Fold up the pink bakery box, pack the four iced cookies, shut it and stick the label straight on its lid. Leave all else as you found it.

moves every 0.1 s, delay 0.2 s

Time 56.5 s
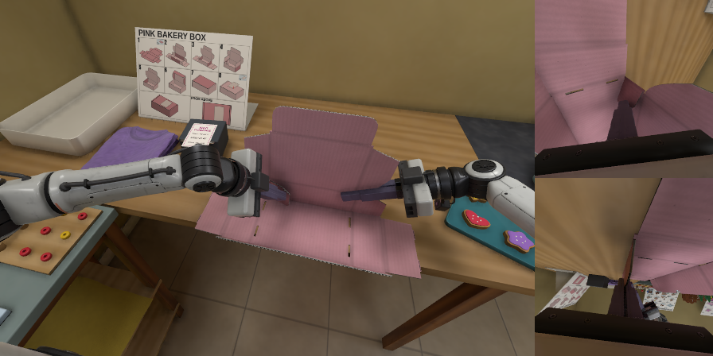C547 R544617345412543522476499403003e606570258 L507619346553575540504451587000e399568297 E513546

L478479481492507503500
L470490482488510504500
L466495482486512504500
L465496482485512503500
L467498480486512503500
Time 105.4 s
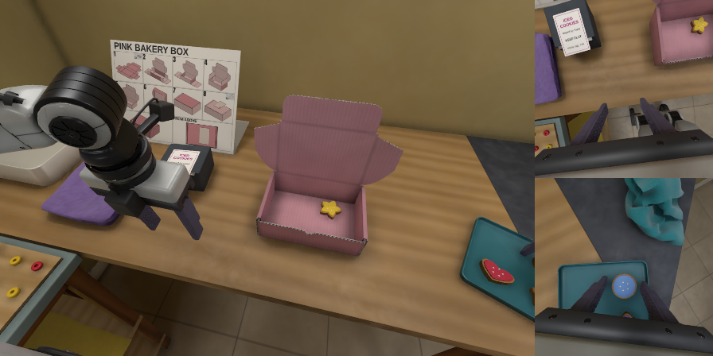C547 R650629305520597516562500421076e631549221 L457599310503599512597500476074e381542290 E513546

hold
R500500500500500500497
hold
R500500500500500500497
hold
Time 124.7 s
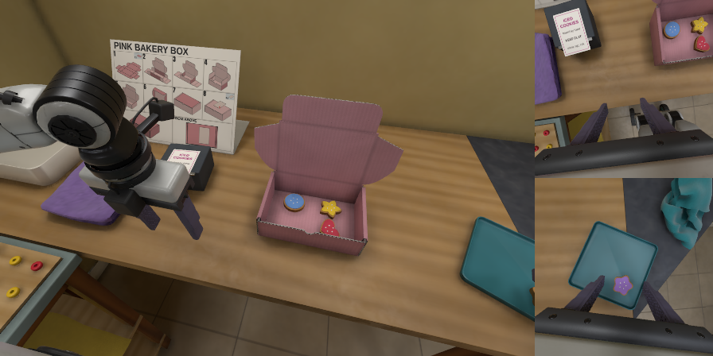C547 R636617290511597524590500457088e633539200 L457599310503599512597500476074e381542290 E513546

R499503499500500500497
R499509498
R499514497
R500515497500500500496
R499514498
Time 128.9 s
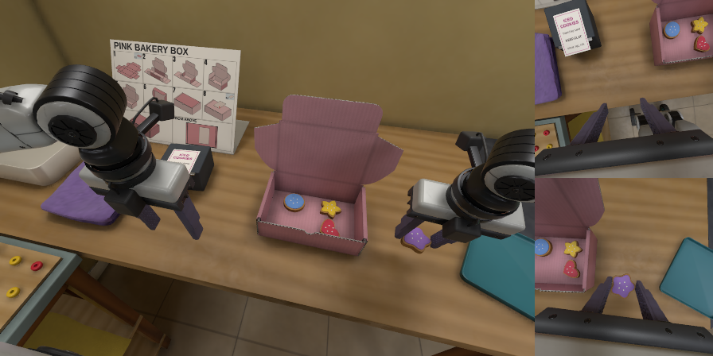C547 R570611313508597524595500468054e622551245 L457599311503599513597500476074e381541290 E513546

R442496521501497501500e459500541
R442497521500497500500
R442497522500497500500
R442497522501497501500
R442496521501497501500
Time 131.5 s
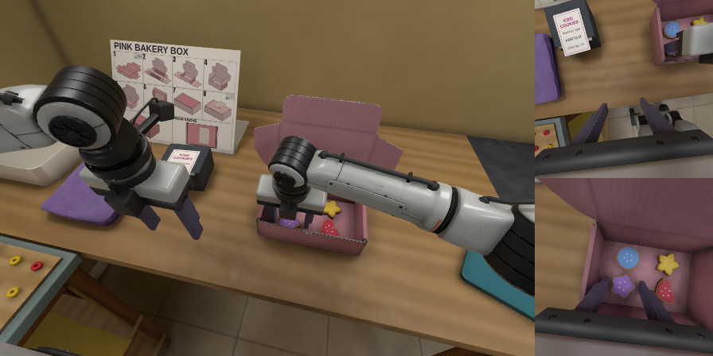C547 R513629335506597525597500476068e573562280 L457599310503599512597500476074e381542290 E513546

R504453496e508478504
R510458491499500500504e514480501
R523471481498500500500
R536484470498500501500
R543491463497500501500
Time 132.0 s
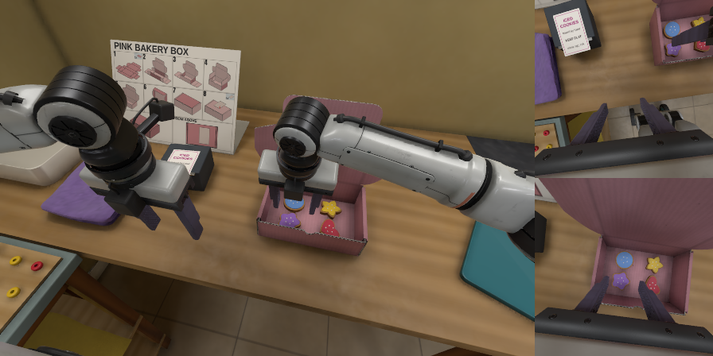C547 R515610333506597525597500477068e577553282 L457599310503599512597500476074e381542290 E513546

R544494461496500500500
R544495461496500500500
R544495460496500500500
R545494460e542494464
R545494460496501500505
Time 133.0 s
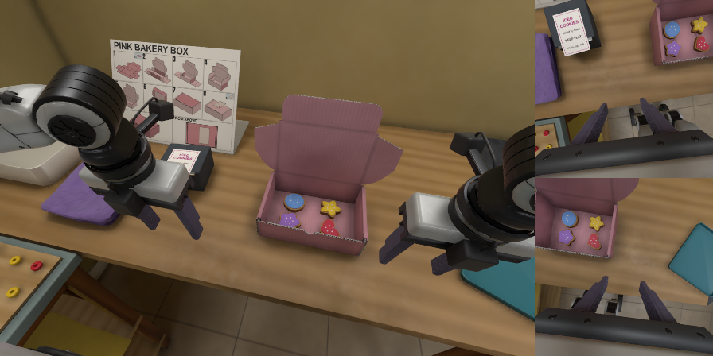C547 R558600295504598517597501477072e623549246 L457599310504599512597500476074e381541290 E513546

R509500492
hold
hold
hold
hold
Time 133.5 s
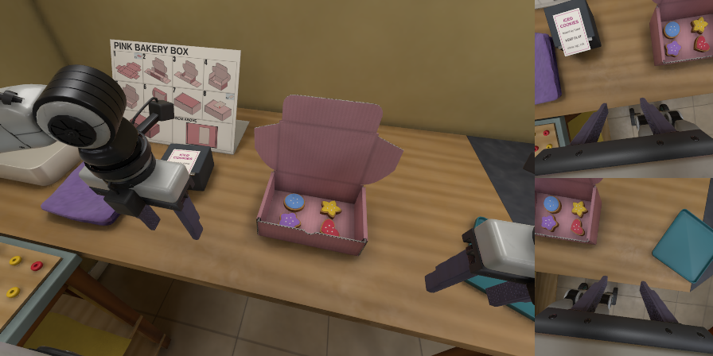C547 R572598282503599514597500477075e630546230 L457599310503599512597500476074e381541290 E513546

R498491516494511508497 L506498518501512498497
R496482533489521516493 L513495536501525496493
R496478541487524519500 L516495543500529495500
R495478541487524519490 L515495542501529495490
R495477540487525518500 L515494540502529495500
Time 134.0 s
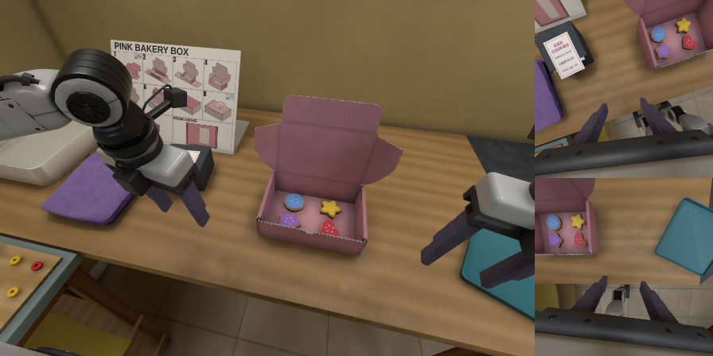C547 R571595289493600506592508462075e628546235 L460597318508599512591497459074e382542292 E513546

R495477540488525518497e487496526 L515494540502529495496
R496477542488524518500e487494524 L515495541501529495500
R496477543488524518497 L515495541502529495497
R496476543488525518500 L515495540502530495500
R496475544488525518496 L514494540502530495496
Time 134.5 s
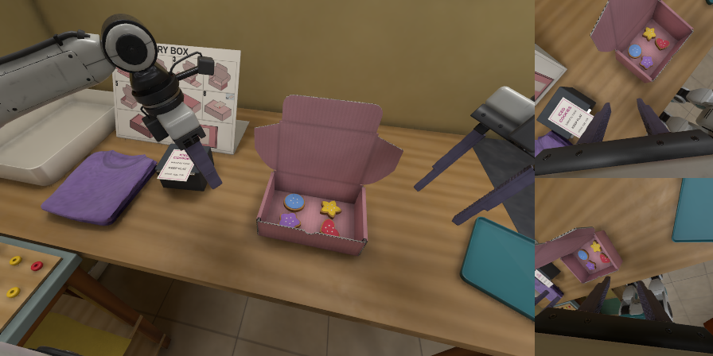C547 R568581314454589492555521419059e621545250 L469594343524597502551490415057e391543299 E513546

R497475545488525518500 L514494540502529495500
R497476544488525517497 L514494539502528495496
R498479540489522516500 L514495534502526496500
R499481537490520514500 L513496528502523496500
R497483535491519513500 L515498521502518497500
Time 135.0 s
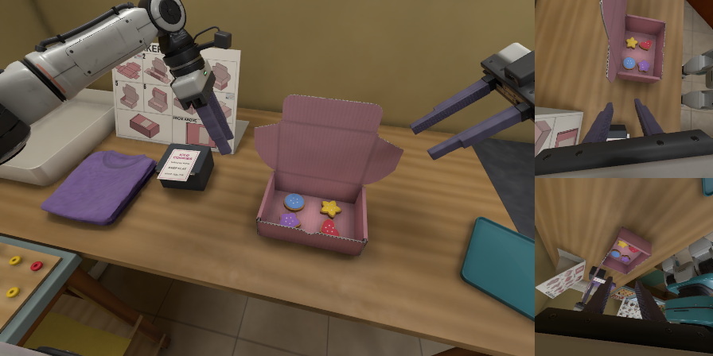C547 R566568335428569499511511401052e611542263 L476592362531595490503488401049e411543310 E513546

R492486533492517512500 L522500510502509499500
R484495529494514510500 L530503500
R475508519497508505503 L533505495501500501500
R468517510 L529504494501500500475e513499502
R466520507 L516502496
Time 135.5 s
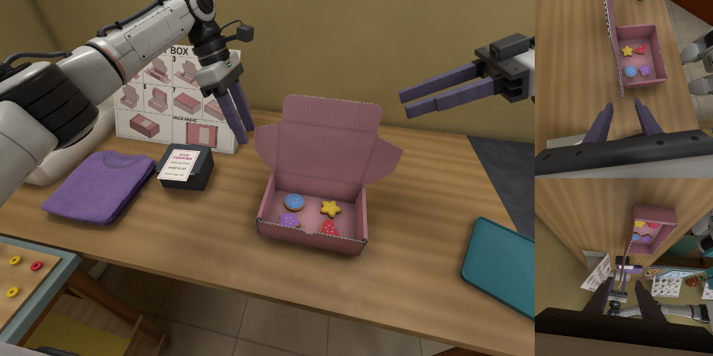C547 R561561354415550516477492403052e601540272 L489592370531593483476490403049e433539315 E513546

R471517505500500500460 L504500499500500500460
R484509503500500500460 L499501500500500500460
R496503501500500500460 L500500500500500500460
R500500500500500500460 L500500500500500500478
R500499500500500500460
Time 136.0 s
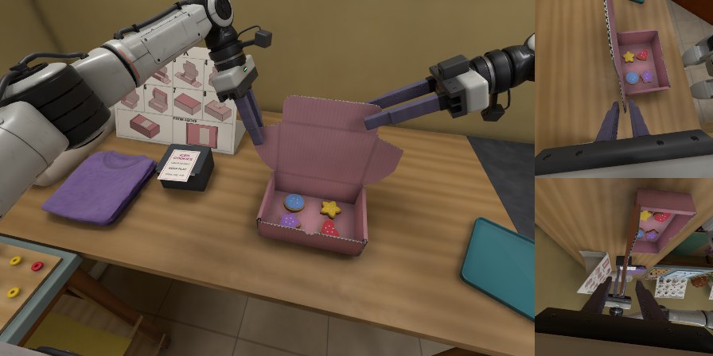C547 R548569357415550516477491403055e599548272 L495593368531593483476491403022e436539315 E514546

R500499500501500500475
hold
R501501500500500500500
R500501498504500499500
R499502495514499496500e522511481
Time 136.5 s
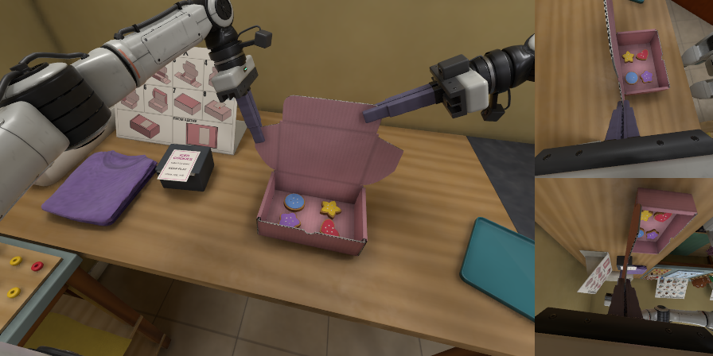C547 R548569357415550517476492403002e599548272 L495593368531594483476491403002e436539316 E513546

R499503492523499494500e531517470
R499504491528499493500e531520464
R499505490530499493500
R499506491531499492500
R499507491531499492500
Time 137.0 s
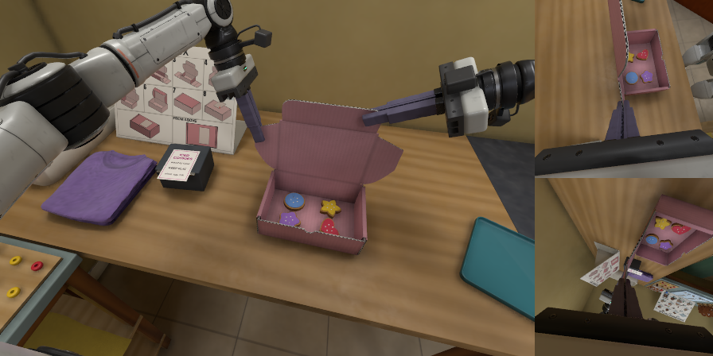C547 R547569355419548533476523406002e611555260 L495592369531594484476492403002e436539316 E513546

R499508492531499492500
R499509493531499493500
R499509494530499493500
R500510495530499493500
R500510496530499492500
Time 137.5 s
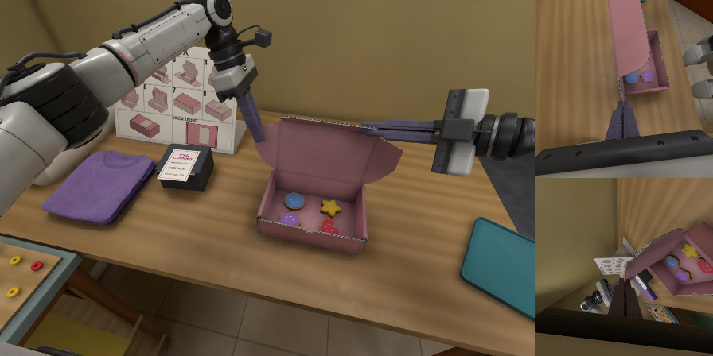C547 R546572350425533558483575436002e619567242 L495592369531594484476492403002e436540316 E513546

R499510497531499492500
R499510498531499493500
R499510498528499493500
R499506498518500496500
R499502499504500499500
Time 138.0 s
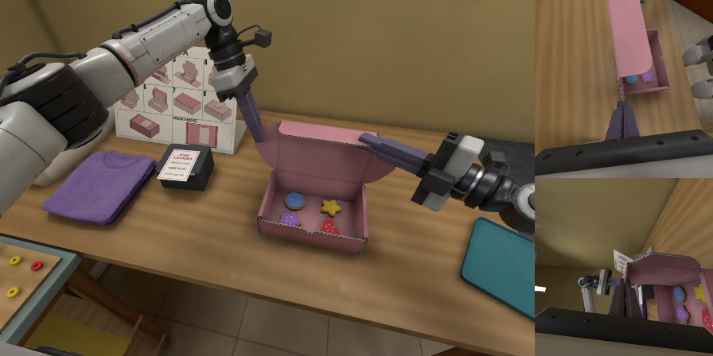C547 R546577348428503569498600493002e612586230 L495592368531594484476492403002e436539316 E513546

R500496500487499503500
R500492501475498506514
R501491502469498507507e530454519
R501491503468499508524e522456522
R501492504468499508500
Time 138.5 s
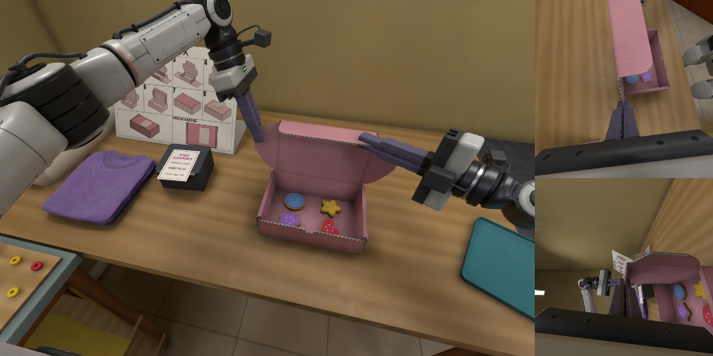C547 R545576348428508569496599484002e613584230 L495593368531594484476491403002e436539316 E513546

R503491503470499507524
R512488496477500505500
R522485487486500503517
R531484480492500502500
R532485479498498500500
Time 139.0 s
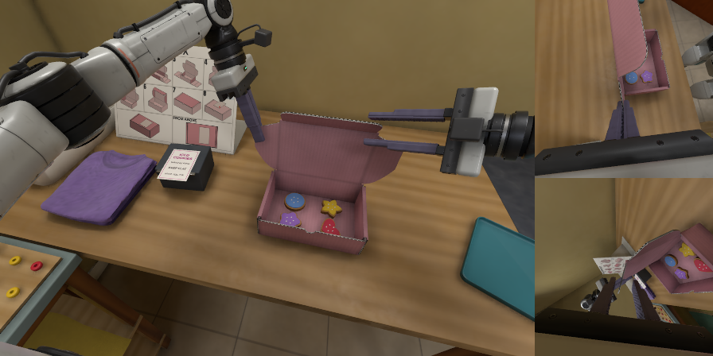C547 R549570348425535556484572433048e620565240 L495592368531593483476491403002e437539315 E513546

R523494487507488494500
R513505497515478488500
R507510502519472486500
R506511501520472486500
R507511500520472486500
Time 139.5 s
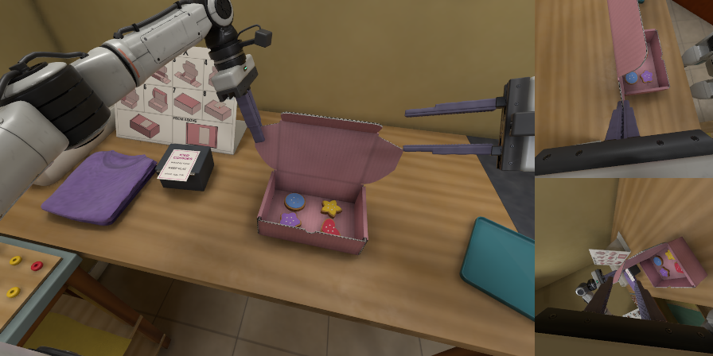C547 R562567341418539542506579439050e622562239 L495592368531594483476491403002e436539316 E513546

R509513501520473485500
R509513501519473485500
R510513501519473485500
R511513502520473484500
R511513502520473484500
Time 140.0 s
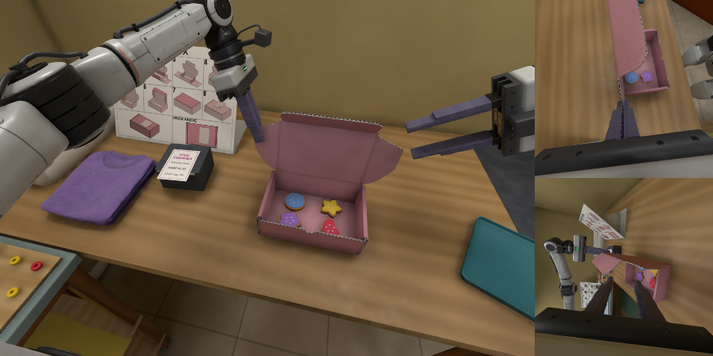C547 R566573341414549516546587481050e612557258 L495592368531593483476491403002e436539316 E513546

R512513503520472484500
R513514504520472485500
R513514504520473485500
R513513504520473484500
R514513506520473484500
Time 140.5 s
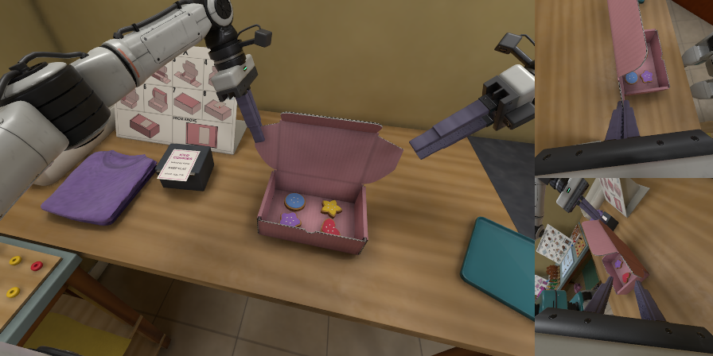C547 R572580342428569496562567540050e598542274 L495592368531593483476491403002e436539316 E513546

R514513507520473485500
R512512506520473485500e512503493
R509511507519474486500e517506490
R498511508515480489500
R486510509509487493500
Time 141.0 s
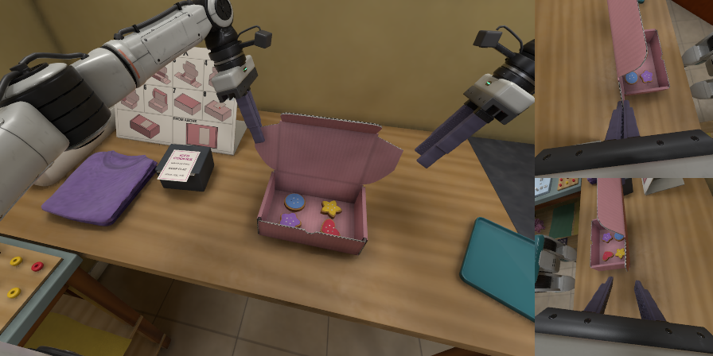C547 R579588345456590496538523590050e595539276 L495593368531594483476491403002e436540315 E513546

R472508510505494496500
R464506509502498499460
R475503505500500500460
R492501502500501501460
hold
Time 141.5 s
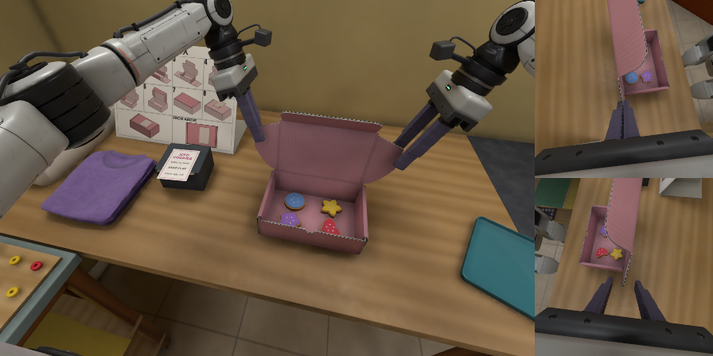C547 R568592350465594500523508597050e595542276 L495592368531593483476491403002e436539316 E513546

R501500500500500500465
hold
hold
R500500500500500500500
hold
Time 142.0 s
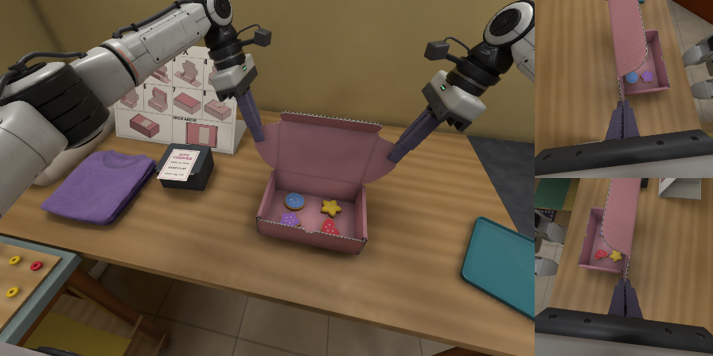C547 R567592350465594500524509597002e594542276 L495592368531593484476491403002e436539316 E513546

hold
hold
hold
R499499500
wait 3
R498499496501511499500 L500499496501488501500
R496499492502523498500 L499499493502477502500
R494499489502528498500e531512477 L499499488502472502500
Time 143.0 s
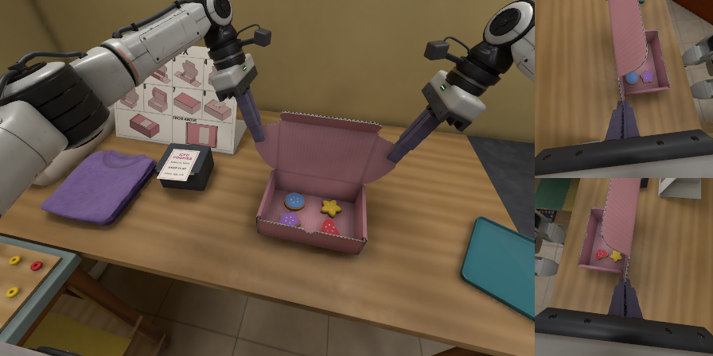C547 R567592350465594500524509597002e594542276 L495592368531593483476491403002e436539316 E513546

R493499489501529498500e524506480 L501499487501471501500
R492499489501530498500 L502500487501470501500
R491500489502530498500 L503501486502470501500
R490501490504529499500 L504501485503470500500e484499495
R490501490504529499500 L505501485503471499500e488497496
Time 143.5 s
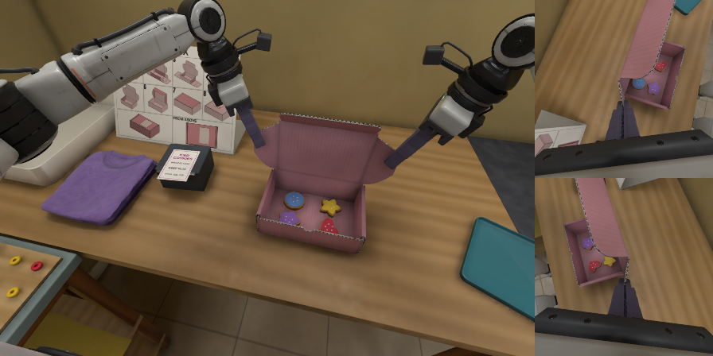C547 R564591345474595520568504573002e608548265 L495592363532595505526496404002e417543312 E513546

R489501491505530499500 L506502486504471499500
R488503492506530500500 L506503487505471498500
R488504492507528500500 L507504487505471497500
R489504492508527501500 L507505488506472496500
R489505493509525502500 L507505489507475495500
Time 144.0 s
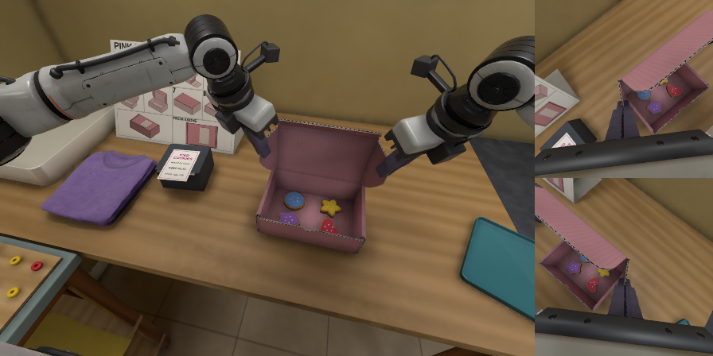C547 R559592340491592537595497530002e612551260 L497592356526592528570502429002e411543310 E513546

R490505494510523502500 L506505490507478494500
R491506494511519502500 L504507491509481494500
R493508494513514501500 L503509491511485494500
R496510493515508499500 L501510491513491494500
R497511492517504498500 L498512491516496495500e497514496
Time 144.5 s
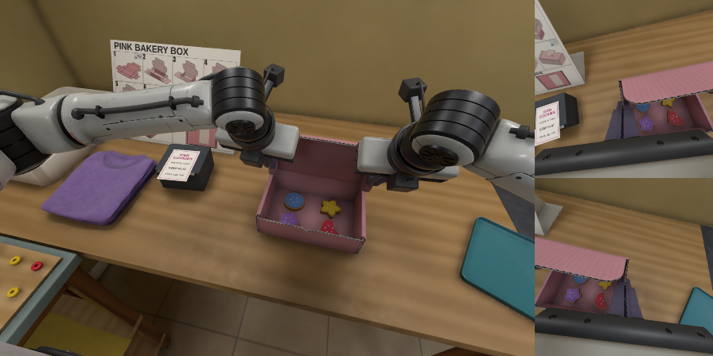C547 R553595336512583554598499479002e608557263 L501595350515583553596501472002e417548312 E513546

R498513492518502497500 L497513492517498496500
R499513493518501496500e503516488 L497513493517499496500
R499513494518500496500 L498513494517499496500
R500514494517500496500 L498513495517500496500
R500514495516500496500 L498514496516500496500
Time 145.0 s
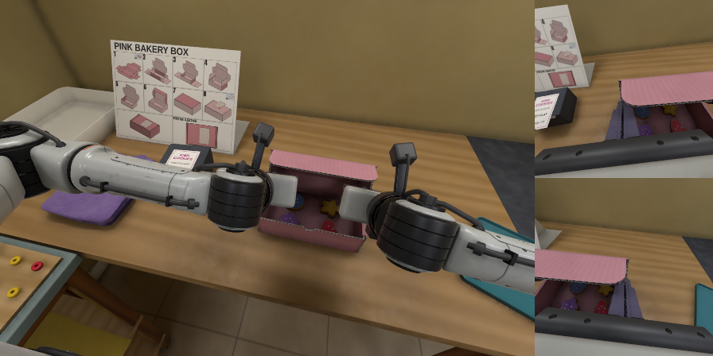C547 R551601332521561576596502472002e608566258 L501602345518561577598497480002e416557309 E513546

R500512496515499496500 L498512497514501497500
R500507498509499498500 L499507499508500499500
L500502500502500500500
hold
hold
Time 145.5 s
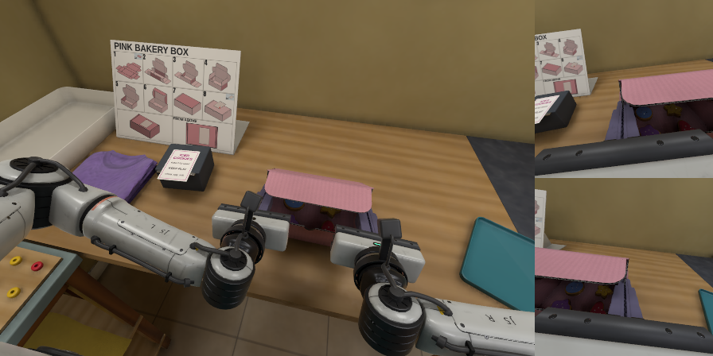C547 R550607330523537590597502474002e607575252 L500608343522537590597497478002e416567306 E513546

R501500500 L500500501500500499514
L500500501500500499510e501498501
Le502497502
hold
L500499496
